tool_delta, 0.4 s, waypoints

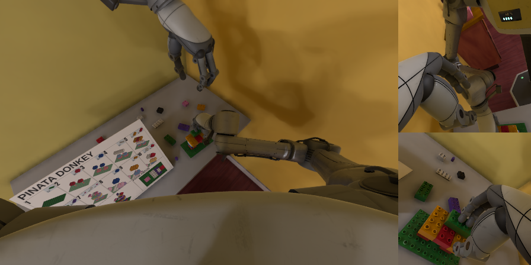R 8 595 342, -1 100 3, -63 -3 78, 36, tips 14 24 134, 26 76 135, 7 77 134, -11 44 71. L -19 249 299, 0 100 0, -86 0 51, 42, tips 14 -22 134, 26 -80 135, 7 -80 135, -11 -43 71. Base. Camera 712, 0 87 50, 100 0 0

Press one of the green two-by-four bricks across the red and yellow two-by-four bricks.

R499496520503500501502t500500500i499502501m500501503r500500499 L499500500500500500501t500500500i500500500m500500500r500500500 B500500500
